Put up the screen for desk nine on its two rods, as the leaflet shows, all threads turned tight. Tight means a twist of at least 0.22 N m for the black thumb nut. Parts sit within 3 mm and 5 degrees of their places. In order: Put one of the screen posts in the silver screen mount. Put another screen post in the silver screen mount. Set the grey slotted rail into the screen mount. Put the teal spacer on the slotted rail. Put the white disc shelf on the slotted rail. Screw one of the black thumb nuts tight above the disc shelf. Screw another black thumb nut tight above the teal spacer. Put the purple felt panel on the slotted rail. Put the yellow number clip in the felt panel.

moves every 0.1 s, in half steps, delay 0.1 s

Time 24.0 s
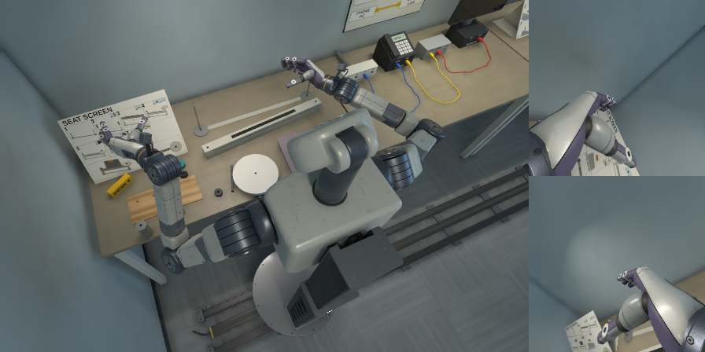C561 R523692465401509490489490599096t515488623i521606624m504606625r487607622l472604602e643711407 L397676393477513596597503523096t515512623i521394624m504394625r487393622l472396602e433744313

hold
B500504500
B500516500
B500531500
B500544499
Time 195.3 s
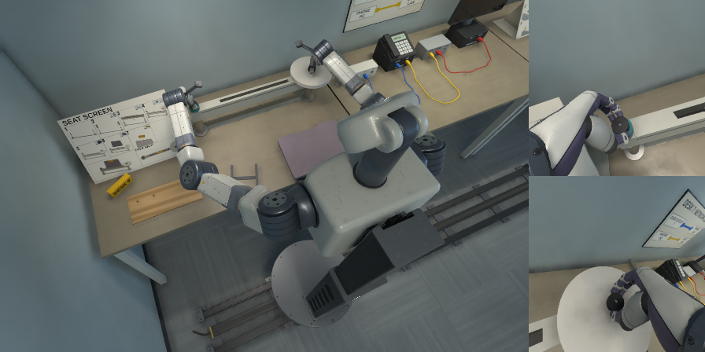C561 R558746534484598511540496592027t507526623i524566625m506569626r490542556l478542551e608713439 L425746477528594521547505412027t521476624i524433625m505435623r490458556l478458551e449710368

R504500498502538499500t515529490 L501498502499538498500t493470490m501508498
R506500499500528500500 L504498500500528500500
Rt516529490i498490497m499481492 Lt489470489i499514496
hold
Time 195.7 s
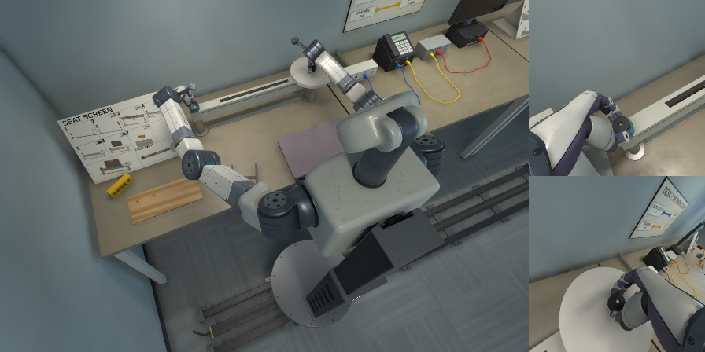C561 R558746534487598515558496581026t507527623i524565624m507571626r489543556l478542551e601710440 L424746477532594514528505404026t525475625i522432625m505437623r490457556l478458551e452704374

R504498498500498500500t518529490 L504498498500498500500t487470489m501506499
Lt486470489
Lt485470488
hold
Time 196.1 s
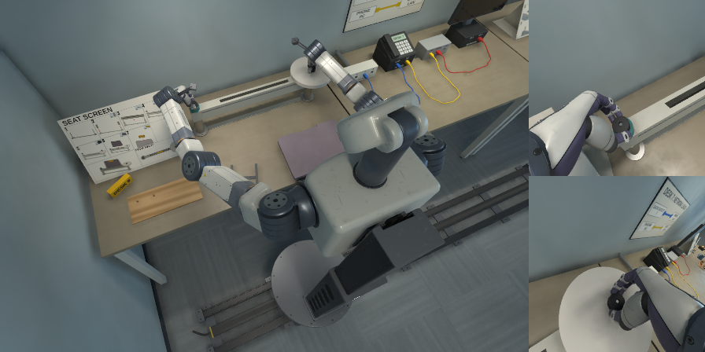C561 R558746534486598514556496583027t510526624i524565625m508570626r489543556l478542551e601711440 L424746477531594515530506405026t523475625i523432625m505436624r490457556l478458551e451705373

Rt516529489 Lt485470488i500514496
Rt509515497i499495499m499490497 Lt495485496i500507498m501503499
Rt499500500i500499500m500499500 Lt501500500i499500500m500501500
Rt499498500i500502500m500502500 Lt501502500i499498500m500498500
Rt500496500i500504500m500504500 Lt500504500i499496500m500496500
R502500499t502492500i500509500m500508499r500499502l500499501 Lt497508500i500491500m500489501r500501502l500501501
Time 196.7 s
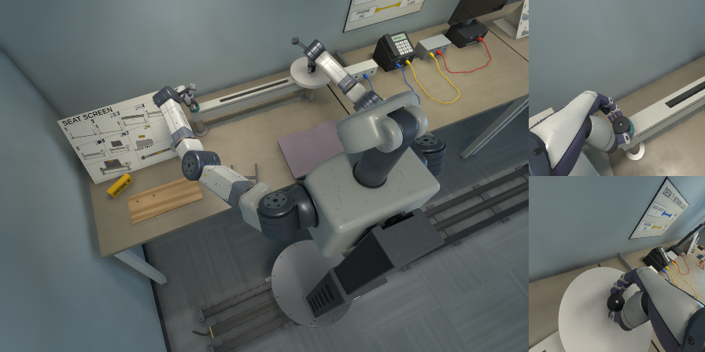C561 R558746534487598515557496582031t510524624i524567625m508572626r489543556l478542551e601710440 L424746477532594515529505404030t523478625i522430625m505435624r490457556l478458551e451705374

Rt504492500i500510500m499506499r501497503l501498505 Lt494507499i501491500m501488501r501503503l500500503
Rt504495500i500506500m499502499r500498506l500499503 Lt494503500i501497500m501491501r500502506l500501503
Rt503499500m499499500r500499504l501499505 Lm501497501r500501504l501502506
Rm499498500r500500503l501499504 Lt497498500
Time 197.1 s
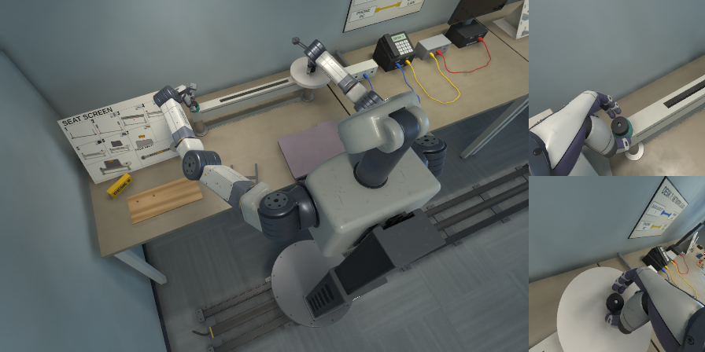C561 R559746534486598515557496582046t514516624i524577625m507578625r490540561l478540555e601710440 L425746477532594515528505404047t517485624i523423625m506423625r490460560l478459554e452705374

Rr500500502 Lm500501500r500500502l500500503
Rr500500502l500499502 Lr500500502l500500502
Rr500500502 Lr500500502
Rr500500502l500500501 L498500501r500500502
Rr500500502 Lr500500502
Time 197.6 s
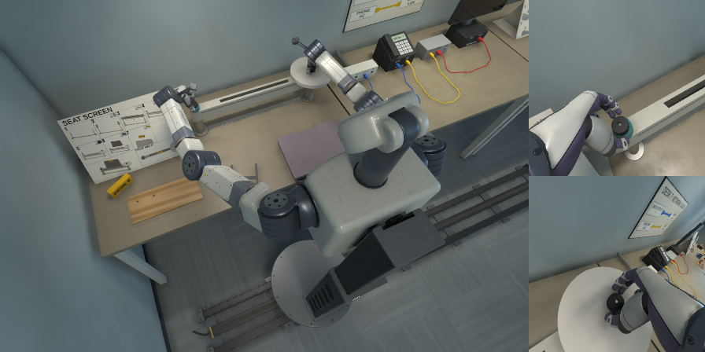C561 R558746534486598515557496582045t514517624i524577625m506577625r490540564l478539559e601710440 L425746477532594515528505404044t515483624i523424625m506423625r490460564l478461559e452705374

Lr500500502
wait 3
R497500499
hold
R500500500
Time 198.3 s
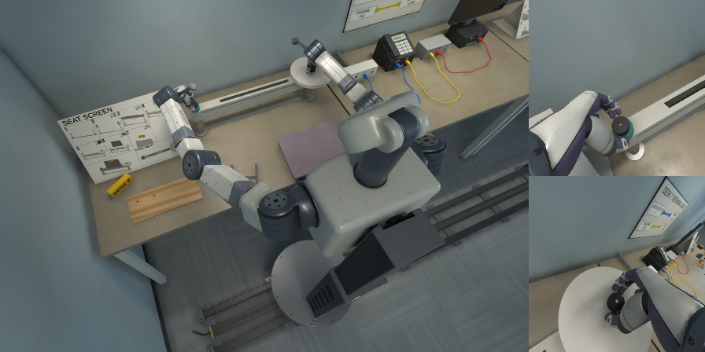C561 R558746534486598515557496582045t514517624i524577625m506577625r490540566l478539559e601710440 L424746477532594515528505404044t515483624i523424625m506423625r490460566l478461559e452704374

hold
R500498500 L500498500
R500492500 L500492500
R501482497 L501482497
R506468486 L505468487
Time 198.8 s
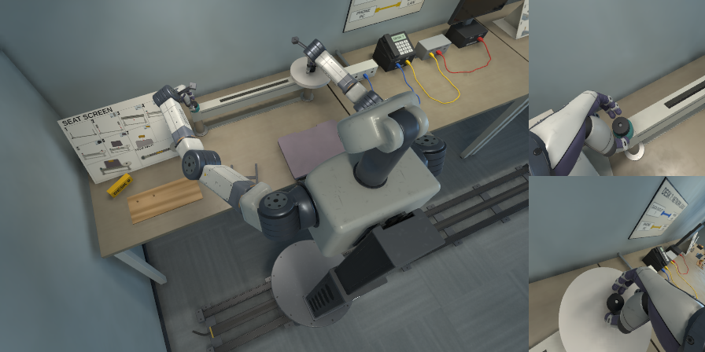C561 R558745534486598515557496582045t514517624i524577625m506577625r490540566l478539559e600710440 L425745477532594515529505404044t515483624i523424625m506423625r490460566l478461559e452704374

R511456472 L511456472
R518452458 L517452456
R519452448 L519450448
R520462450 L519462448
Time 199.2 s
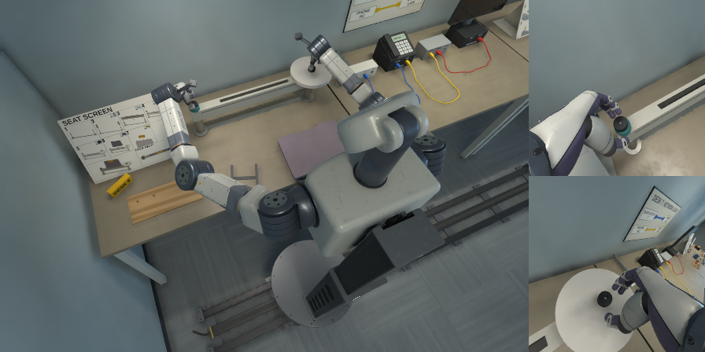C561 R561735527487598515557495582045t514517624i524577625m506577625r490540566l478539559e606712440 L427736470531594515529505404044t515483624i523424625m506424625r490460566l478461559e447707366

R518476458 L518476458
R510490475 L511490477
L504496494
hold
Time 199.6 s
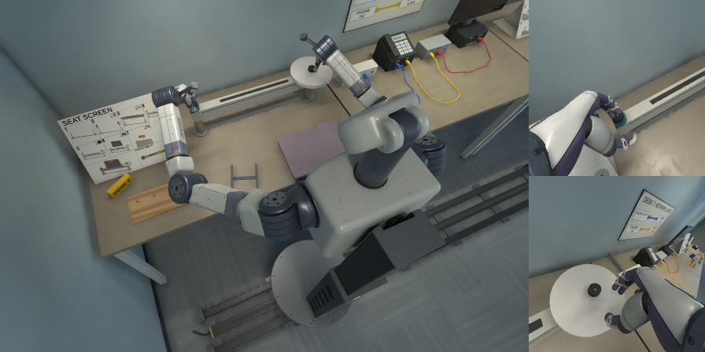C561 R564731519486598515557495582045t514517624i524577625m506577625r490540566l478539559e612716438 L430731463531594515529505404044t515483624i523424625m506424625r490460566l478461559e442710357

hold
hold
hold
hold
